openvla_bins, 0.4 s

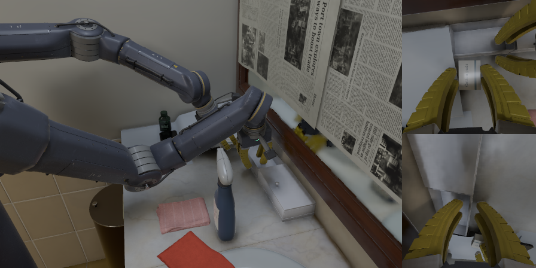R 172 86 960, 13 68 72, -96 27 -8, 27. L 93 18 1009, 49 67 56, 24 52 -82, 48. Camera 647, -4 -84 -54

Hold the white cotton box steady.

131 144 138 129 129 128 38 128 128 128 128 128 128 108
